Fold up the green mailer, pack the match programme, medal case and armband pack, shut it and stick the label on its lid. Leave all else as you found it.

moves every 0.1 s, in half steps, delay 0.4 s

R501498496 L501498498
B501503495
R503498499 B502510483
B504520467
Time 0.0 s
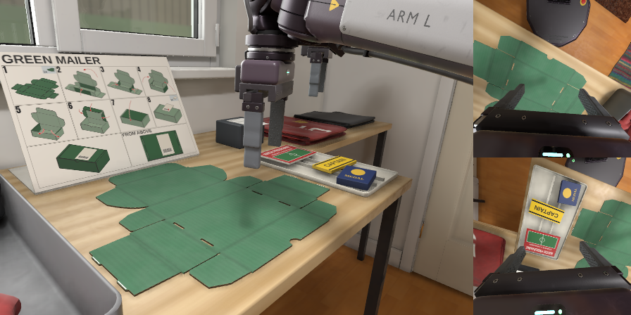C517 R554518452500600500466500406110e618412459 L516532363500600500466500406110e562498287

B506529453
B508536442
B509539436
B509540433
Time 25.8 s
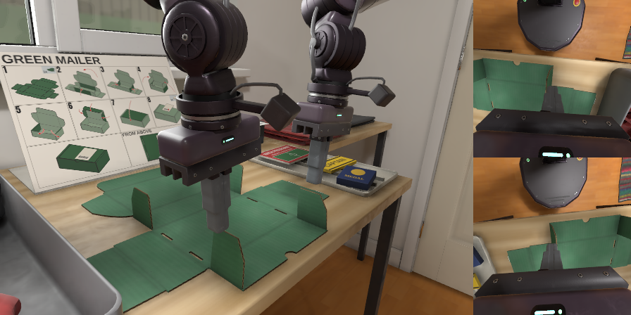C517 R542547380497600497431496428000e597452426 L499547336503600503431504427000e456451278

R503498499
R497498503500500500540 L501500498501500503540
R470498520497500497540 L504500501511500511540
R443498540492500493540 L509500504520500521540
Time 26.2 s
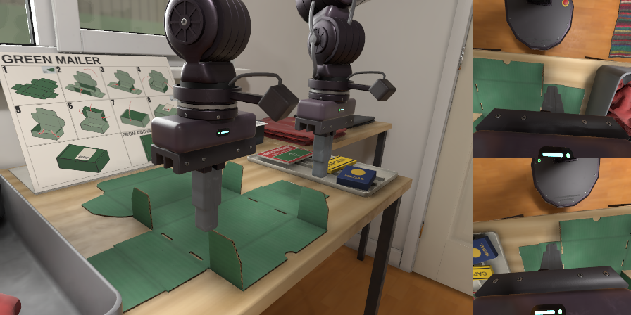C517 R543546382500600500431500428000e596451426 L498546335500600500431500427000e456451280

R431498548491500490540 L511500504524500527540
R431498548491498490530e441492487 L515498506526500527540
R432496546491500490500e436488483 L516498504526500526528e513538494
R434496547491500490500e429482478 L515498506525500525500e520560482
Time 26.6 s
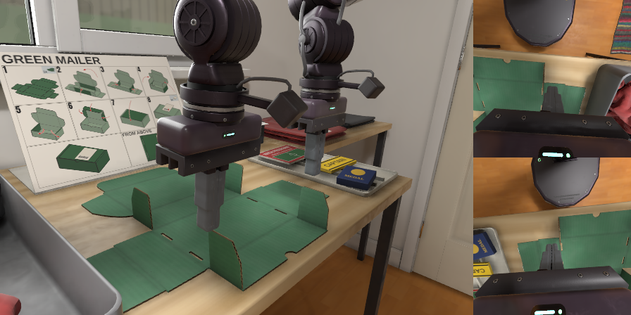C517 R536546387503600497431500428014e592451425 L499546335492599508431500427003e456452280

R434496547491500490500e417468471 L514496503524500527500e524560484
R432496546491500490500e406460460 L513494505526500527500e520544493
R433496549493500491500e403472446 L513494505526500527500e512520509
R438496547492500493500e404488432 L514494503522500526500e503504531
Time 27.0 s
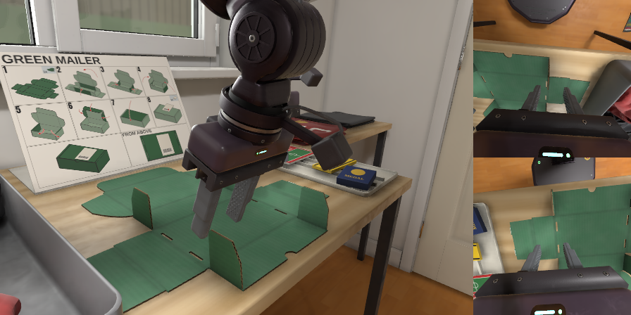C517 R521546398511599489431500427044e578448422 L502546337473593526432500427046e459461279

R460496529e436496449 L510494502515500517500e502494533
hold
hold
hold
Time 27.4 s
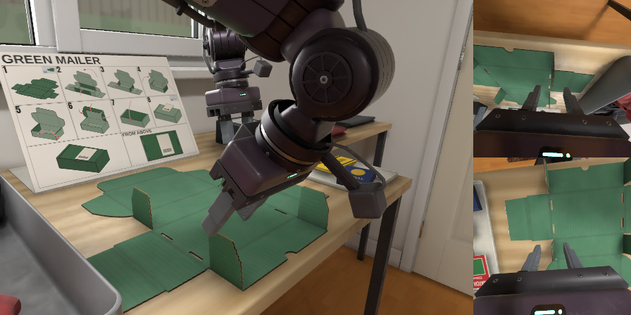C517 R506546408519597482431500427044e557442411 L504545338455579542431500427046e463467280

hold
hold
R503518499 L503520499
R503538499 L503540499
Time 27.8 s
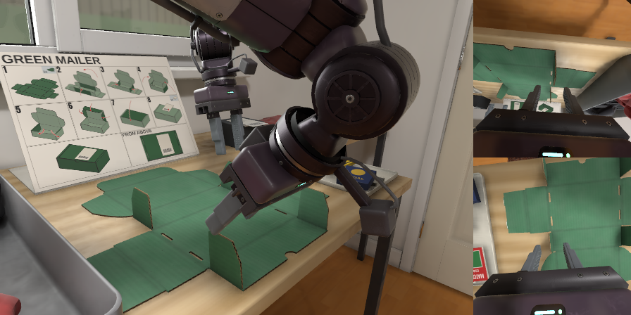C517 R504545410519597482431500427044e555442409 L505545338453577544431500427046e463467282

R504546500 L501546503
R504546501 L502546501
R503546499 L503546499
R501542496 L501542496
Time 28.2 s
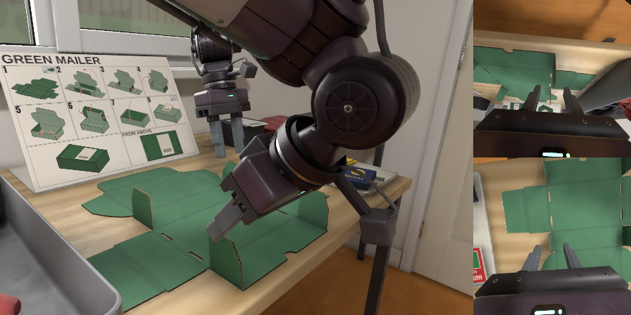C517 R504549410519597482431500427044e554445407 L505550338453577544431500427046e463464289

R501524496 L501524498
R503506499
hold
hold
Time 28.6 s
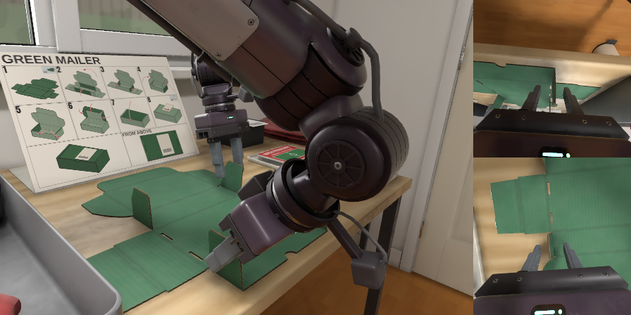C517 R504560410519597482431500427044e551452402 L504560338453577544432500427046e466462301

hold
hold
R505498498
R507498499
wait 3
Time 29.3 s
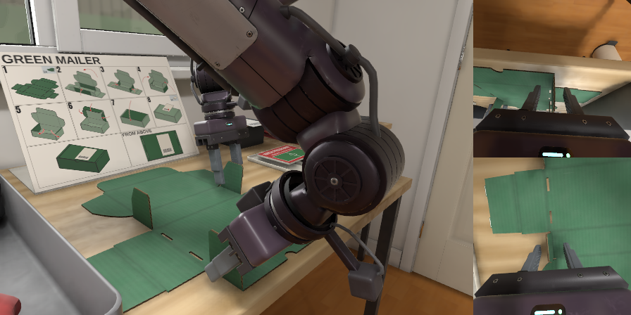C517 R503561410519597482431500427044e551453401 L504561338453577544431500427046e466461302

R503496497500500500460 L503500499500498500460
R503496497500500500460 L503500499500498500460
R503498497500500500460 L503498499500500500460
hold
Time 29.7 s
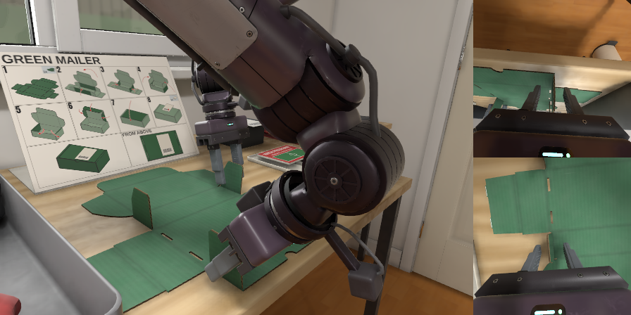C517 R504561410519597482431500427044e551453401 L504561338453577544431500427046e466461302

L500498500500500500460
R504498500500500500466 L500500500500500500473
hold
hold
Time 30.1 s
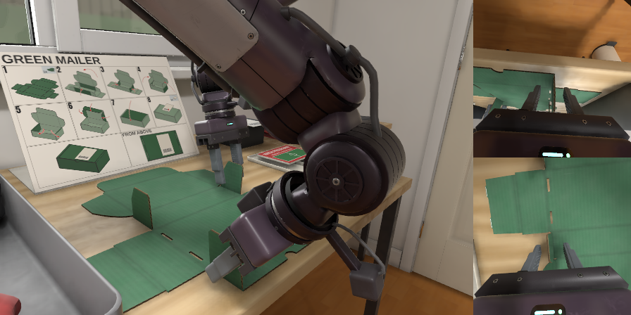C517 R504561410519597482431500427041e551453401 L505561338453577544432500427035e466462301

hold
hold
R503498497 L501498498496500494500e490490481
R501498496 L498494499485500483500e474488442
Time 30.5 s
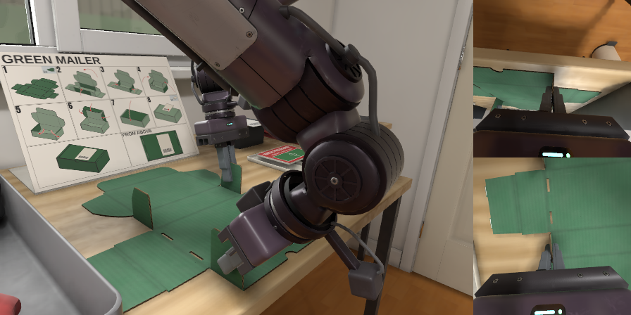C517 R504561410519597482431500427002e551453401 L504561338453577544432500427003e466462301

R500500494 L496492500477500476500
R499500493 L493492501476500473500e482514409
R499500493 L491492501478500474500e496522419
R499500493 L491492501477500476500e502522445
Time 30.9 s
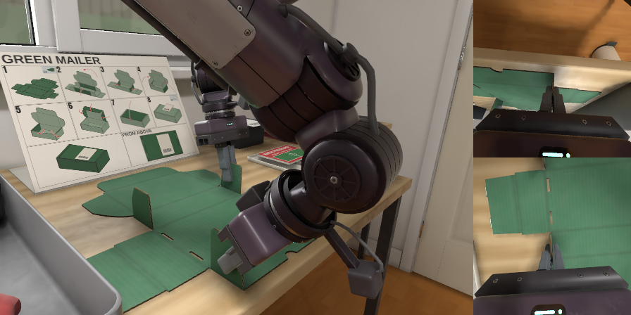C517 R504561410519597482431500427002e551453401 L504561338456580541432500427002e463460296

R499500493 L490494503475500475500e503514475
R499500493 L490496503474498473500
R499500493 L490494503476498473500
R500500494 L490494504475500475500e494482526
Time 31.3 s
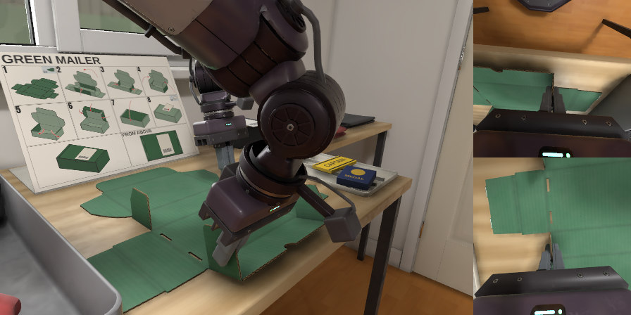C517 R503561409519597483431501427002e550454400 L502559339473593526431501427002e461464279

R501500492 L488496504475500475500e496480533
R500500494 L490498504476498473500e499486530
R500500494 L490498504475498475500
L491498505475500475500
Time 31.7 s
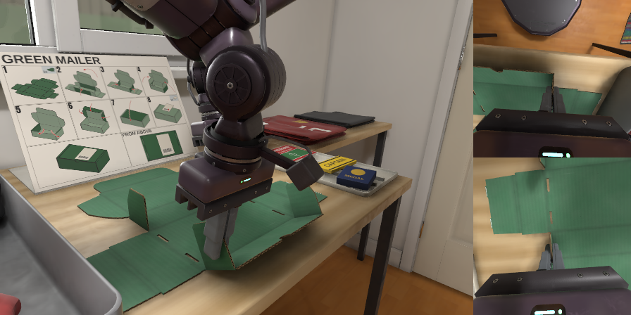C517 R502561408519597483431501427002e549454399 L500557339492599508432500427002e460463281

L493500508475500475500e507488552
L493500508475500475500e510480562
L493502508477500476500e516484567
L493504508477498476500e524488570
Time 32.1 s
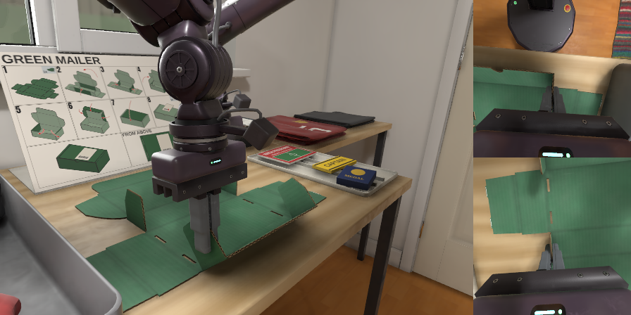C517 R502561408519597483431501427002e549454398 L497557340512599489431500427002e461461287

L493504508477498476500e535496581
L493506506477500478500e550502586
L494506504480502481500e560506586
L495506502484502485500
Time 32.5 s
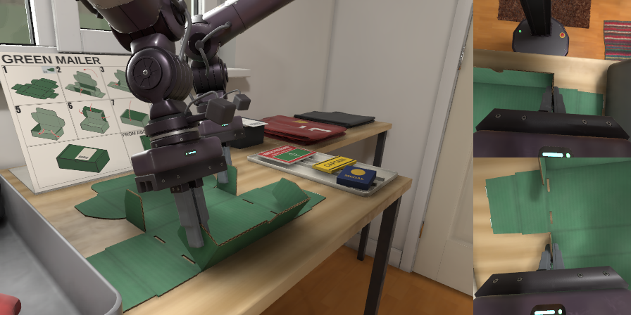C517 R501561408519597482431500427002e549454398 L495557342531590471432500427002e464457301

L498510495487500489500
L499510493488500491500
L497504501493502495500
L499502502
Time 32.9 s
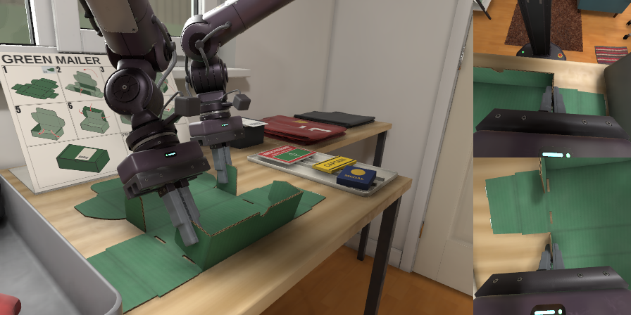C517 R501561408519597482431500427002e549454399 L494557344547577457432500427002e476458319

L502502501
hold
hold
L507508481502500505540
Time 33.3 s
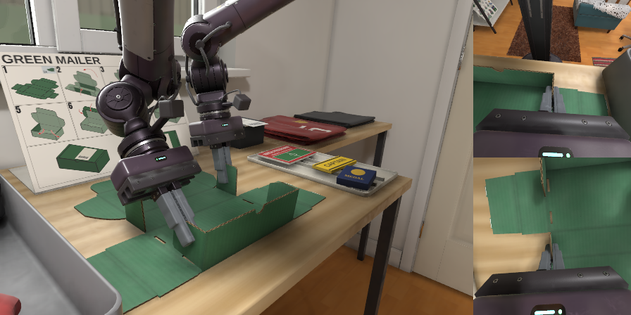C517 R502561408519597482431500427002e549454399 L493557345552570452432500427002e488461328

L508504486508500512540
L504502491514500514540
L505502493516500515540
L506494496518500520540
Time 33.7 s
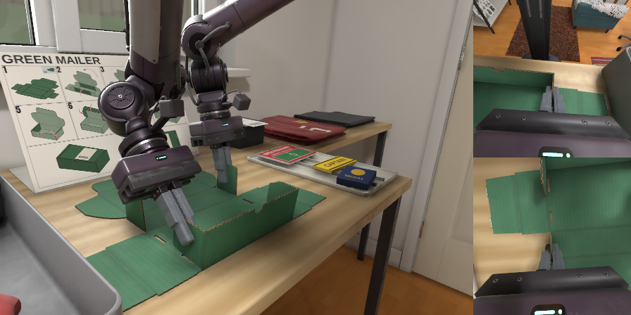C517 R502561408519597482431500427002e549454398 L493557345552571451432500427002e485460326

L509492495524500527540e444464435
L512494492528500528540e452464438
L512494492526500526540
L499470497524510520540
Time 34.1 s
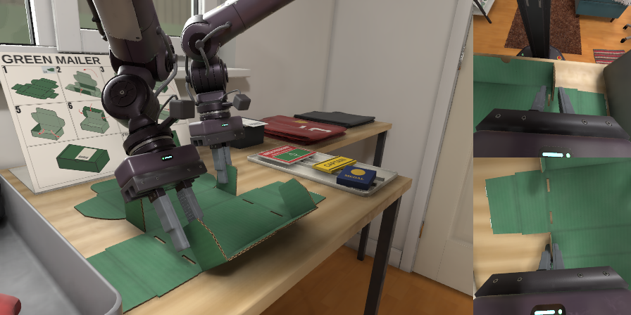C517 R501561408519597482431500427002e549454399 L494558343544580459432500427038e469455312

L485444505521522513528
L484442509519528507500
L486452507515530506500
L487466506511530504500
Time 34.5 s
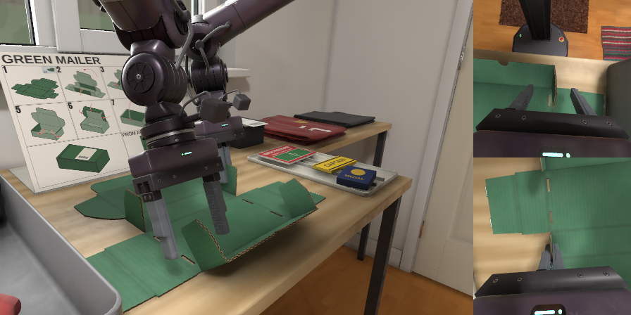C517 R501561408519597482431500427002e549454399 L495556342526594476431500428089e460447299

L491478505508532501500e499476504
L494490504506534500500e501478507
R507500499502500501500 L496496505506534500500
R510500496508500507500 L498498506504532500500
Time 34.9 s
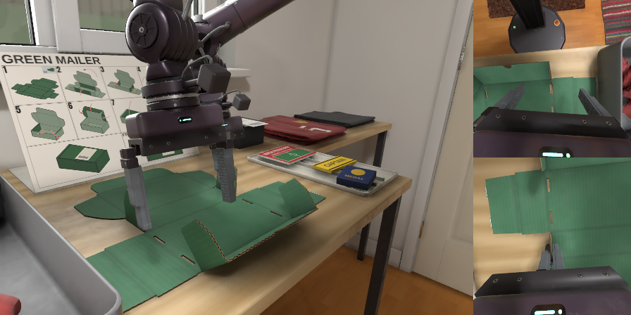C517 R501561408519597482431500427002e549454399 L492544344515598485417504445110e457439295

R511496494517500517500 L499500504504532500500
R511492494523500524500e569490570 L499500504506532500500e501504503
R510492496524500527500 L500498506506532500500
R509492495524500527500 L499498504504534500500
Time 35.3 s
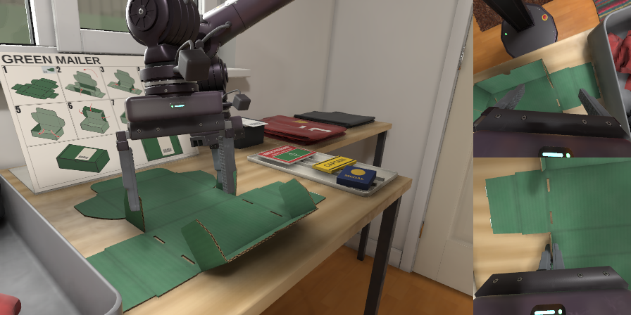C517 R501561408518597484431501427002e552452402 L490542345512598486405507468110e458436296

R507494494524498527500 L497498503504534500500
R507494492524498527500 L496498505506534500500
R509494493526500527500 L496498505506534500500
R510496491526500527500 L496498505506534500500
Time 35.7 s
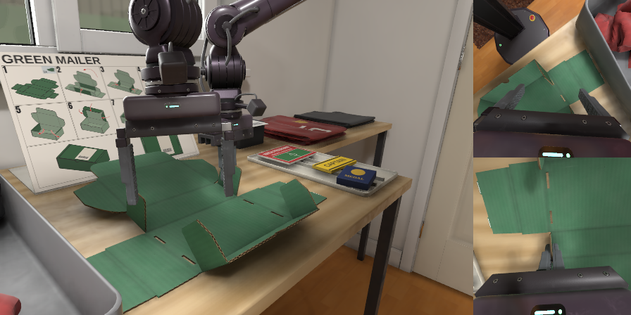C517 R503559406501600500431501428002e566450416 L489542346509599488401508493110e458435297

R510496491524500527500 L499500504506534500500
R510498491524500527500e531520508 L499500504504534500500
R510498491524500527500e535528505 L496498505504534500500e503486508
R510498491524500527500e533528504 L496498505506532500500
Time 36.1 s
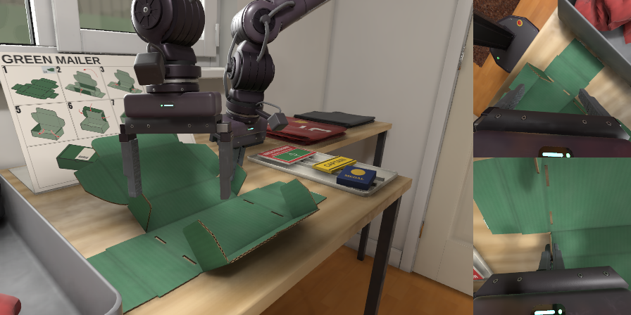C517 R504558405482597518431500427002e575449420 L488542347506599490402508521110e458434297

R510500491525500525500e518518503 L498498506506532500500
R510500491525500525500 L497498503504534500500
R510502491525500525500 L496498505504534500500
R509502495517500517500 L499500504504524500500
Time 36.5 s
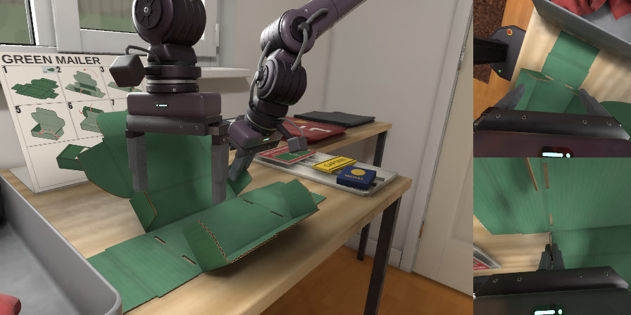C517 R506557403464587534431500427002e582454422 L487542349504600493411507546110e458431298

R505502498506498507500
hold
hold
R503502497505500504500 L502514494500500500500
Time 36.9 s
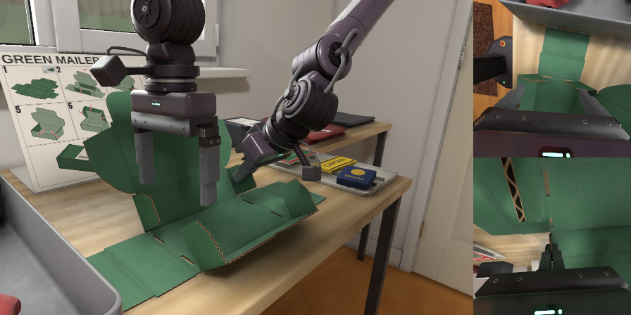C517 R508556401449571549431500428002e579453421 L486542350503600496426505567110e458430298

R505502498508500507500 L504528491
L503526493
R503502499 L501518498
L500514500500502500500
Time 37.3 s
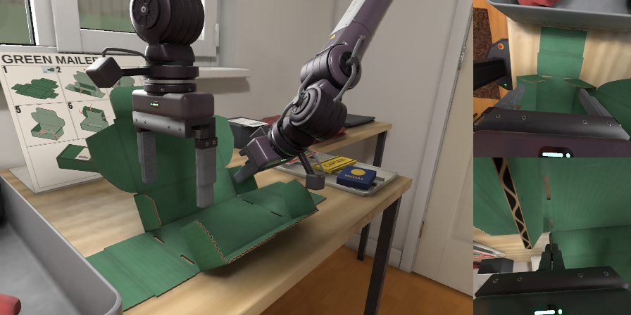C517 R508556401447569549431499427002e577452420 L486542350503600497427504568110e458430298

L503512499
L503510499e500522496
L501512498
L501512496
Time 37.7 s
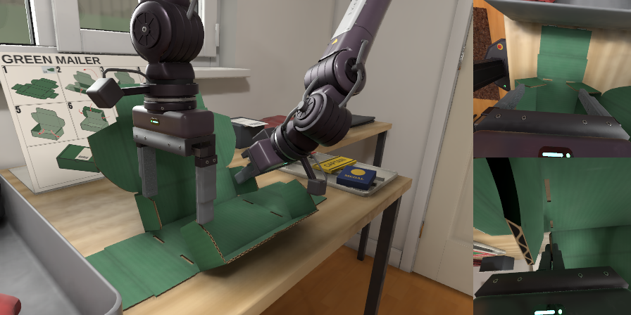C517 R509556401445566551431499428002e575452420 L486548349503600497427505568110e458434299

hold
L501512498
hold
hold
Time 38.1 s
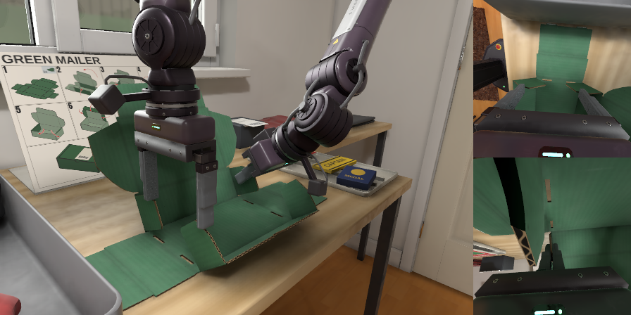C517 R509556401445566551431499427002e575452419 L486549349502600497428504569110e458436298

R500502500501500498523
hold
hold
hold
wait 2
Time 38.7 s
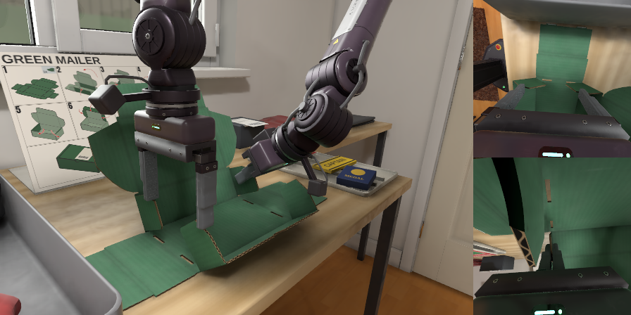C517 R509556401445566552431500428002e575452419 L486549349502600497428504569110e458436298

hold
hold
R503496497
R514482486
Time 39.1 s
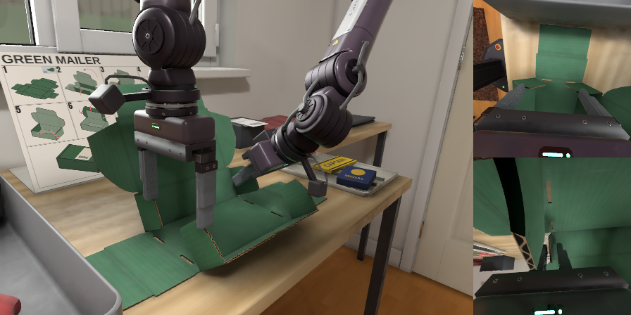C517 R509557401446566552431500428025e575452419 L486549350502600497428503569110e458436298

R525468475
R530462473
R529466475
R517480483
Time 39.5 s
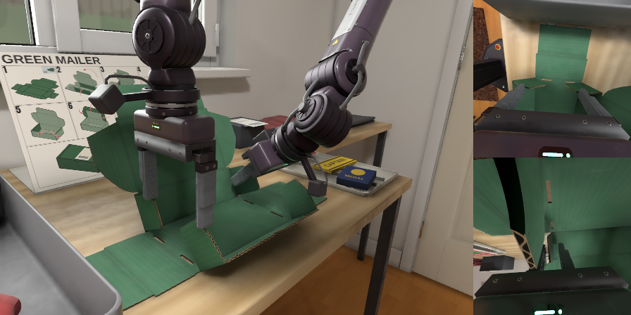C517 R509556400446566552431500427025e576452420 L486549350502600497428503569110e458436298

R505494493
hold
hold
hold
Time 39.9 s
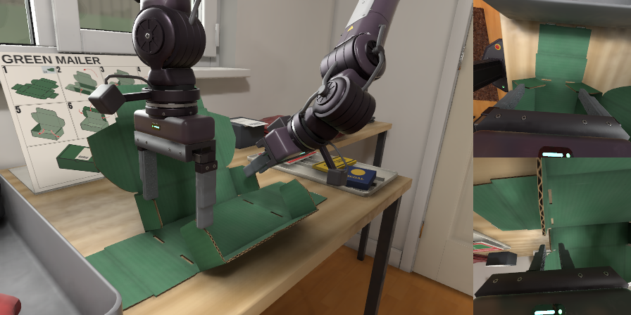C517 R516549395446566551431500427025e579450422 L486549350502600497428503569110e458436298

hold
R498500499
hold
R498500499
hold
R500500500
R502500501498500499475 L502514494497500497460
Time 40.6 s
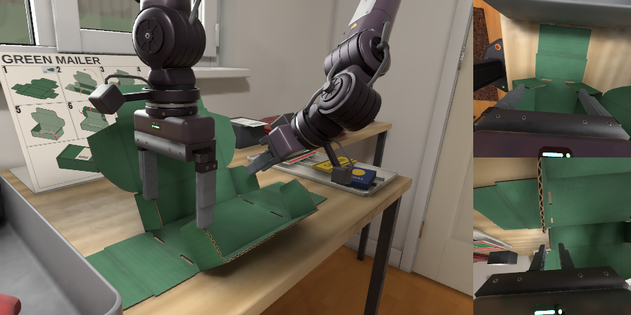C517 R515549395446566552431500427025e579450422 L486549350502600497428503569110e458436298

R511500511491500490500 L499516497499500497460
R522500521482500480500 L495518502500500500460
R528502528477500476500e596520519 L493522506
R527502530477500476500e572514509 L493526506502498501460
R525500529477500476500e550506505 L494526504503500503460
R528498526477500476500 L496524499503500503500
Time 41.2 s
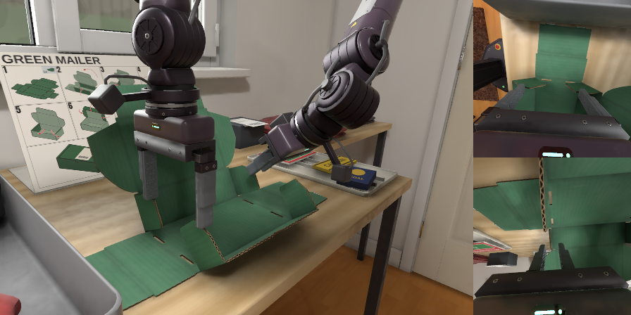C517 R517549396449571548431500428025e590452424 L486549350502600498428503569110e458436298

R529496524478502474500 L497520497
R528496526478502474500
R526498526477500476500
R526498526477500476500
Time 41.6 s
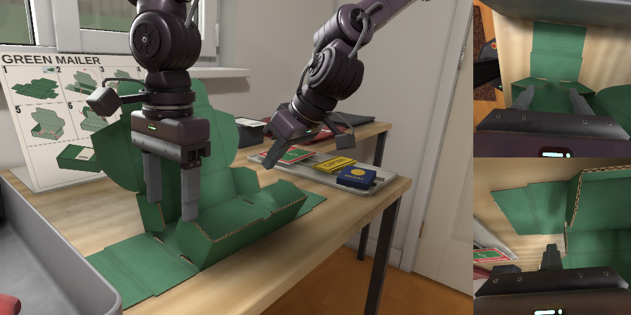C517 R523549403464587534431500427000e602453426 L484550353500600499427501569057e459437299

R526498526478500474500
R529500524479500477500
R536510523484502481500
R545524522486500486500
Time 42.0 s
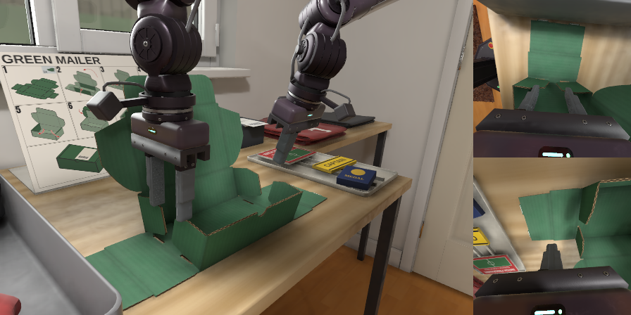C517 R529549408481597517431500427000e604450427 L484551353500600500427500569052e459437299

R553540523491500490500e520504499
R556546522e524504499
R533528513
R510508502500500500500
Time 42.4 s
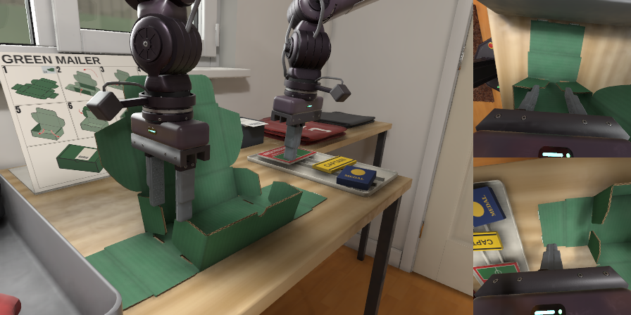C517 R537550414497600503431500428000e605449427 L484551353500600500427500569052e459437298

hold
hold
hold
hold
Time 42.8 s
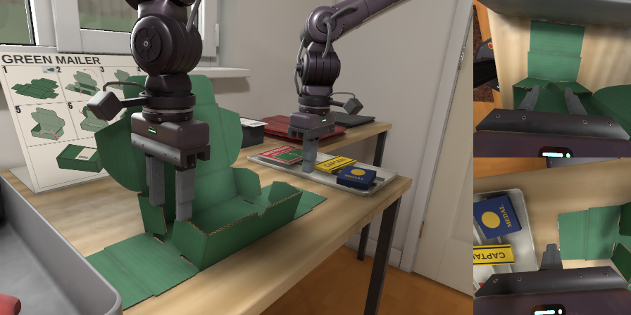C517 R546557418500600500431500428000e609450427 L484551353499600500427500569052e458437298

R499498497
R497498497
hold
R498498499
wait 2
